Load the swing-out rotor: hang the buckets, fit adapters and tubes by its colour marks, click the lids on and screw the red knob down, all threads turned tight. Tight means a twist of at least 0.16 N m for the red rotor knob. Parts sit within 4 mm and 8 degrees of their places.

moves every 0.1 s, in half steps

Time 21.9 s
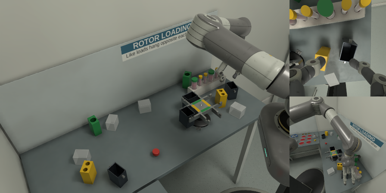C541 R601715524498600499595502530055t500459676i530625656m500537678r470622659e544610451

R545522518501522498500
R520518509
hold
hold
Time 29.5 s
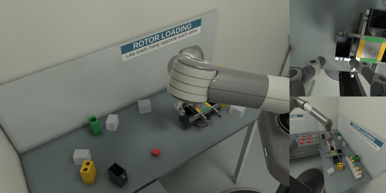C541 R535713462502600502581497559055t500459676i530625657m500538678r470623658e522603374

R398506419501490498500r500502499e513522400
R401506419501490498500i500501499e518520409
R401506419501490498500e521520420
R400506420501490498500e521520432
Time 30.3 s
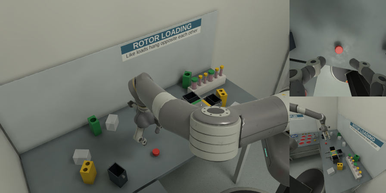C541 R490715426506600506571492570055t500460676i530623659m500538678r470625657e530613341

R400506420503490499500
R399506418501492498500e503534481
R401506419500492500500e500534488
R403506422500494500500e497530496
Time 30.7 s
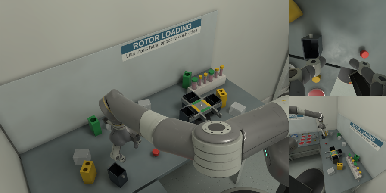C541 R468716407507599508566489574055t500460676i530623659m500538678r470625657e531620336

R417504434e492526507
R437504452499498502500
R463500473
hold
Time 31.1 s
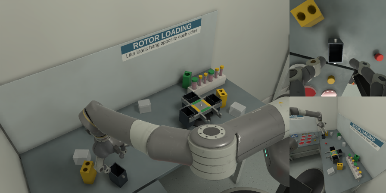C541 R456717398507599508565489575055t500460676i530623659m500538678r470625657e530625337

R500500500
hold
hold
hold
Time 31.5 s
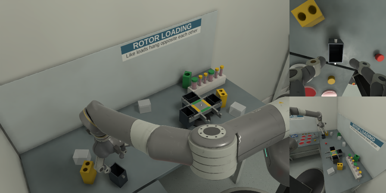C541 R456717398507599508565490575055t500460676i530623659m500538678r470625657e530625337

hold
R497516501
R496534500500502500500
R497546501
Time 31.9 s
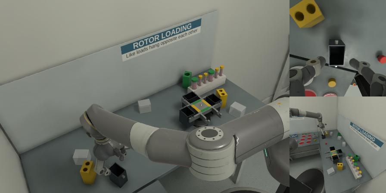C541 R456721398507599507566490575055t500460676i530623659m500538678r470625657e529627338

R499546502502502501500t500504500m500495500
R501538503t500505500
R500526500t500505500m500495500
R500514500t500505500m500494500
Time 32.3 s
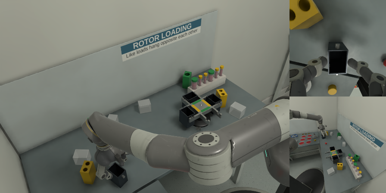C541 R456729398507599508566489574047t500463676i530623659m500534678r470625657e529632338

Rt500505500m500495500
Rt500505500m500499500
Rt500503499i500501499m500495498r500499501
Rt500508498i500498501m500486496r500496503
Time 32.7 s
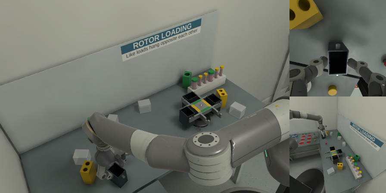C541 R455730398507599508567490574043t500466676i530623659m500532678r470625657e529632338

Rt500513496i500495504m500477493r500493506
Rt500515496i500492506m500477493r500493506
Rt500516496i500493505m500477493r500492506
R500498500t500516495i500495503r500492506
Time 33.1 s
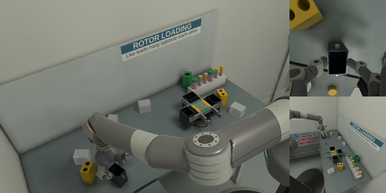C541 R456730398507599508567490574040t500467676i530609670m500530678r470616664e529632338

R500496500i500499501r500492506
R507478504i500501499r500492505e503492495
R516454509r500492505e508470490
R546446528500494500500r500493504e513452484
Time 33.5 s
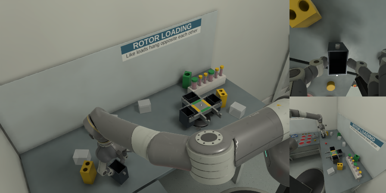C541 R458724399506599508566490574040t500467676i530604673m500531678r470606671e529629337

R582454550500486500500r500493504e518446480
R605466562500478500500e521440482
R609472564501468498500i500505497r500494503e519438490
R610474565501462498500e516438500
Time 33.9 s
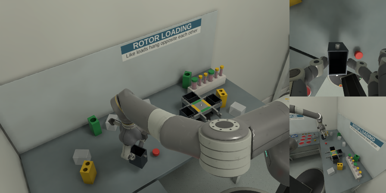C541 R481716413504600509550490586040t500467676i530604673m500531678r470599674e534616333

R610472565501458498500
R610472565501456498500r500497501
R610472565501456498500
R609474564502458496500r500497501e508432539
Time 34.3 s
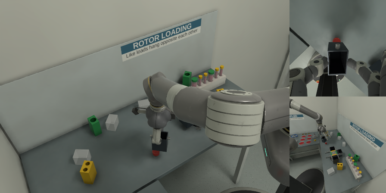C541 R505710427501600510519490598040t500467676i530608671m500531678r470596676e537599337

R609474564502458496500e508432548
R608472566501458498500e508428561
R609472567501458498500e510426574
R609472567501458498500e516424584
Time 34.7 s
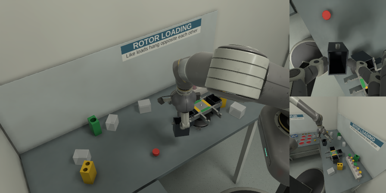C541 R526705440498599510490490599040t500467676i530608671m500531678r470595676e540582351

R609472564501458498500e522426594
R609472564501458498500e528430599
R609474567501460498500e535436603
R608478566501466498500e536448602
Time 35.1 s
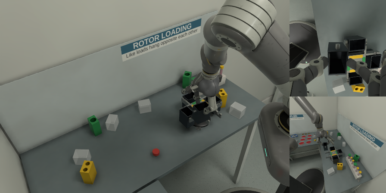C541 R550700454495599509459489591040t500467676i530608671m500531678r470595676e546566374

R602484560501476498500
R573508542501486498500
R538534523
R513530509
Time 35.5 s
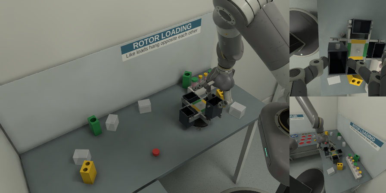C541 R567703464494599508448490585040t500467676i530608671m500531678r470595676e550561393

R502510501501500498500
hold
hold
hold
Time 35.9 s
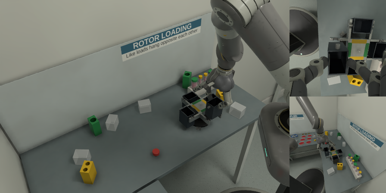C541 R567703464494599509448489585040t500467676i530608671m500531678r470595676e549562394

hold
hold
R498502499500502500500
R496506500498506499500
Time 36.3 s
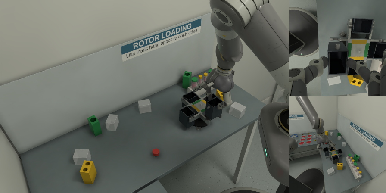C541 R567703464494599509449490586040t500467676i530608671m500531678r470595676e549562394

R497516501
R500528500
R502540501
R500552500
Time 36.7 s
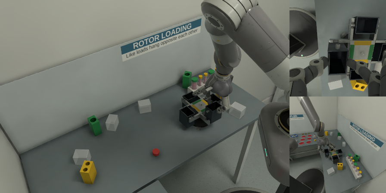C541 R567711464495600508450490586040t500467676i530608671m500531678r470595676e545566398

R497556501e467542535
R500554500t500511497m500482495
R501542498t500504499m500494499
R503528499t500499500m500501500
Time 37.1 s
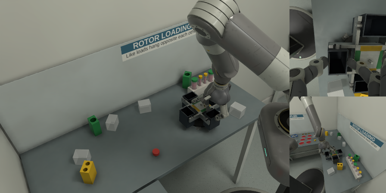C541 R567722464495600508450491586041t500466676i530608671m500531678r470595676e538575405

R502512501t500498500m500502500
Rt500497500m500503500
Rt500497500m500503500
Rm500503500
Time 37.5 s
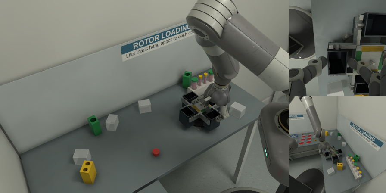C541 R567723464495600508450490586046t500463676i530608671m500533678r470595676e538577406

Rm500503500
Rm500504500
hold
Rm500504500
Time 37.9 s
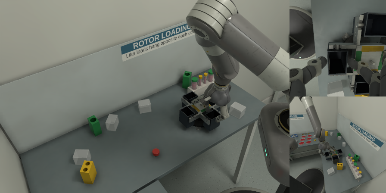C541 R567723464495600508450490586048t500463676i530608671m500534678r470595676e538577406

Rm500504500
hold
Rm500504501
Rm500504501
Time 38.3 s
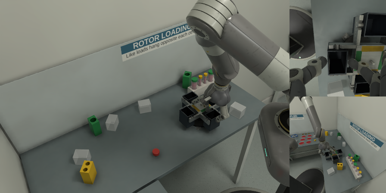C541 R567723464495600508450490586048t500463676i530608671m500535677r470595676e538577406

Rm500505501
hold
Rm500505501
R498500499
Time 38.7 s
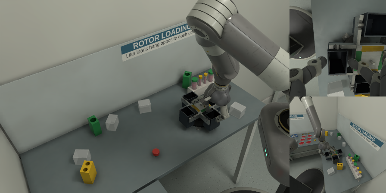C541 R567723464495600508450490586049t500463676i530608671m500535677r470595676e538577406

R489480496m500506502
R474454490t500501500i500510492m500502501r500523486
R442460473500496500500t500504499i500516487m500493499r500529482
R405482457500492500500t500509498i500512490m500484496r500520488
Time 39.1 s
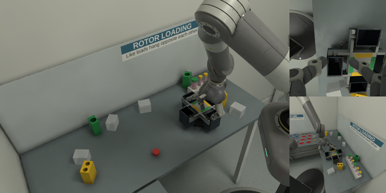C541 R557716460494599508449490585047t500464676i530614666m500535678r470617663e541570397

R382496449499486497500t500501500i500513489m500497499r500513490e486508408
R378500447499480497500i500506495e485516414
R381500446498476499500t500496501i500505496r500505496e491516429
R383500447497474501500i500503497m500503501r500504496e492518439
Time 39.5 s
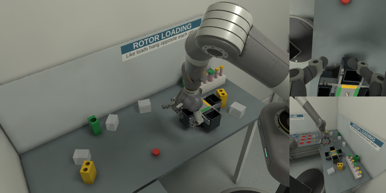C541 R530716448495600507436492576045t500465676i530619662m500533677r470623658e538573379

R382500449497474501500i500505496r500502498
R382500449498472499500i500505496
R382500449498472499500
R380498448499474502500i500504496e488530464
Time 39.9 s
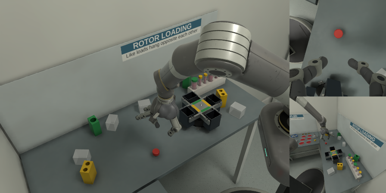C541 R504716437495600504421493561047t500464676i530623659m500534678r470625657e536579368

R381498446499474502500e486534467
R383500447498472499500e483536477
R382500449498474499500i500501499e479538484
R381500451500474500500e478540490
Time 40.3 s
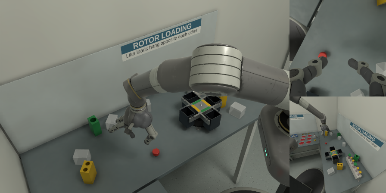C541 R477715425496600503410495544047t500464676i530624657m500534678r470625657e532587362

R380498448500474500500e477544496
R381498446497474501500e474550502
R382498449497474501500
R382500449499474502500
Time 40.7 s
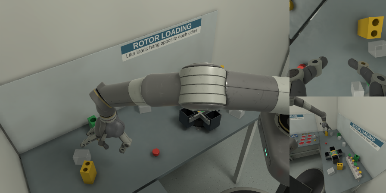C541 R451715413497600501403497525047t500464676i530624657m500534678r470625657e526599362

R391500454499480502500
R404500459499488502500
R413500464499492502500
R423498469
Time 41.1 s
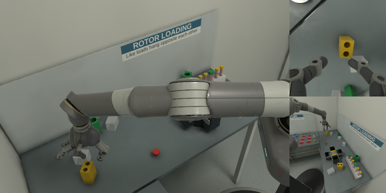C541 R430715403498600501401498516047t500464676i530624657m500534678r470625657e520613368

R442500477499498502500
R472500489
hold
R499496502
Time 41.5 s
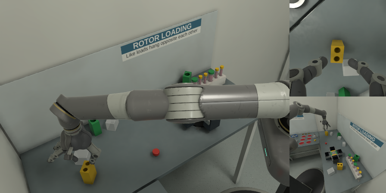C541 R424715401497600501401497515047t500464676i530624657m500534678r470625657e518620373

hold
hold
hold
hold
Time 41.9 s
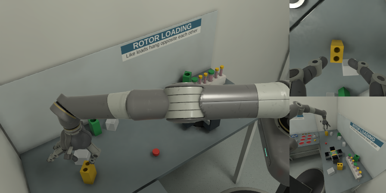C541 R424715401497600500401497515047t500464676i530624657m500534678r470625657e518620373

hold
R502518501
R502536501500502500500
R501546503e498528499
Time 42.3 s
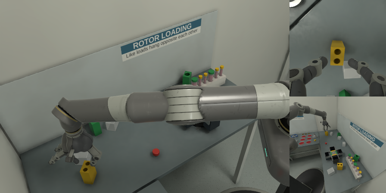C541 R424720401497600500401497516047t500464676i530624657m500534678r470625657e517622373

R499544502499502502500t500504500m500496500e497530496
R500536500t500505500m500495500e498522499
R500526500m500495500
R500514500t500505500m500495500
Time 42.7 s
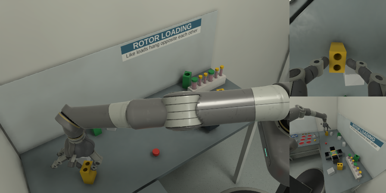C541 R424727402497600500401497517038t500468676i530624657m500530678r470625657e517627373

Rt500505500m500495500
Rt500500501m500495500
Rt500502499m500495498r500499501
Rt500508498i500495505m500487496r500494505
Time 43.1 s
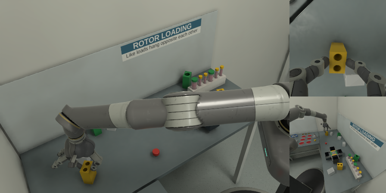C541 R424728402496600500401496517035t500469676i530624657m500527678r470624657e517628373

Rt500514495i500493506m500480493r500493506
Rt500515495i500493506m500479493r500493506
R500498500t500516495i500490508m500478493r500492506
R507478504t500515496i500493505r500492506
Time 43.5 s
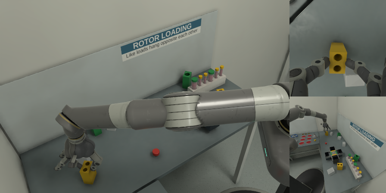C541 R425727402497600500401497517032t500471675i530613667m500527678r470615665e517628373

R515454510i500495503r500492506
R538446523502498501500i500497502m500478492r500492505
R563460539500494500500r500492505
R582470550501492498500
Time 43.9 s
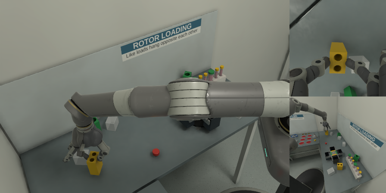C541 R435718408495600500401496514032t500471676i530605672m500527678r470606671e520613369

R597472560501486498500r500493504e527418488
R608472566501482498500
R610470569501478498500
R610470569501476498500r500497501
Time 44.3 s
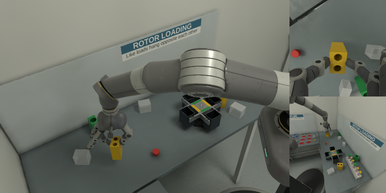C541 R458712422495600500400495499032t500471676i530605672m500527678r470600674e527594369

R610472569499476497500e533428532
R610472569499476497500r500497501
R610470569501476498500r500496501
R612470570502476496500
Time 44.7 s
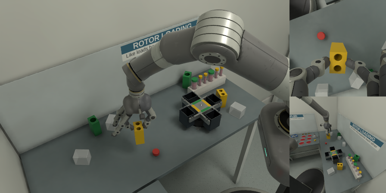C541 R483706437495600499402495480032t500471676i530605672m500527678r470596676e535577378

R610472569502476496500
R608472570501476498500e543450551
R609470571499476497500e544456549
R612470570499478497500e547458551
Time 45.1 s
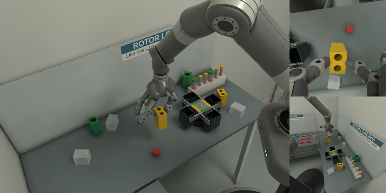C541 R507699452496600498408496462032t500471676i530605672m500527678r470594676e546565389

R610472569501478498500e549460552
R609472568501478498500e547466551
R607476567501484498500e544474549
R598488563501490498500e535484544
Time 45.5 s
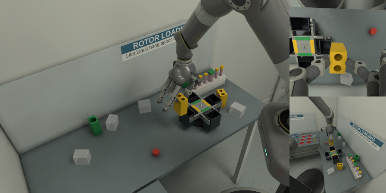C541 R531694467496600498414496449032t500471676i530605672m500527678r470594676e557557400

R564516542501494498500e508504539
R531536519e486516529
R508526507e485514515
hold
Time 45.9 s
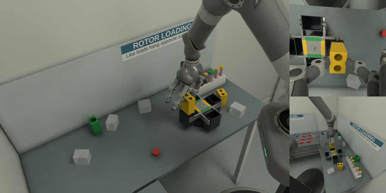C541 R538699471497600498415496448032t500471676i530605672m500527678r470594676e557558407

R500498500500500500500
hold
hold
hold
